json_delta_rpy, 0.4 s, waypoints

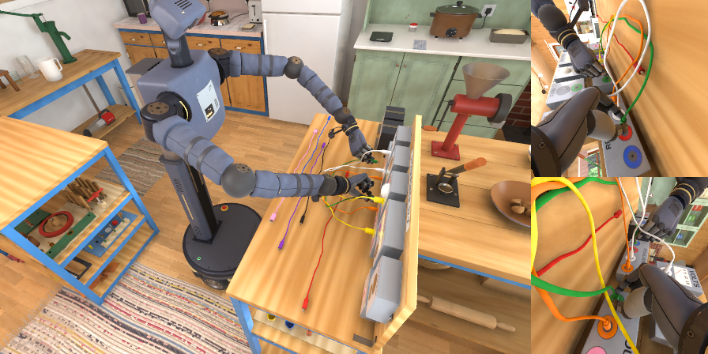R 753 -91 918, 83 -7 -55, 9 100 0, 0, tips 14 36 124, 20 57 126, 7 45 62, -10 43 56, -22 42 51. L 746 116 920, 82 -8 -57, 10 99 0, 2, tips 14 -34 125, 16 -57 126, 7 -45 63, -10 -43 57, -22 -42 51. Base. Camera 621 -813 1691, -25 67 -70, 96 29 -7

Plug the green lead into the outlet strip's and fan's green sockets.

{"right": {"position": {"x": 1.8, "y": 0.9, "z": -1.2}, "rotation": {"roll": -0.1, "pitch": -0.1, "yaw": 0.0}, "thumb": {"thumb_x": 2.4, "thumb_y": 15.6, "thumb_z": -5.1}, "index": {"index_x": -0.8, "index_y": -15.4, "index_z": -6.2}, "middle": {"middle_x": 0.0, "middle_y": 0.0, "middle_z": -0.1}, "ring": {"ring_x": -0.1, "ring_y": 0.3, "ring_z": -0.1}, "little": {"little_x": 0.4, "little_y": 0.0, "little_z": 0.0}}, "left": {"position": {"x": 0.9, "y": 0.3, "z": -0.9}, "rotation": {"roll": 0.0, "pitch": 0.1, "yaw": 0.0}, "grip": 0.00, "thumb": {"thumb_x": 1.0, "thumb_y": -8.5, "thumb_z": -2.6}, "index": {"index_x": 1.0, "index_y": 8.7, "index_z": -3.0}, "middle": {"middle_x": 0.0, "middle_y": 0.0, "middle_z": 0.2}, "ring": {"ring_x": -0.1, "ring_y": -0.1, "ring_z": 0.1}, "little": {"little_x": 0.4, "little_y": 0.0, "little_z": 0.0}}, "base": {"forward": -0.1, "left": 0.0, "turn_left": 0.0}}
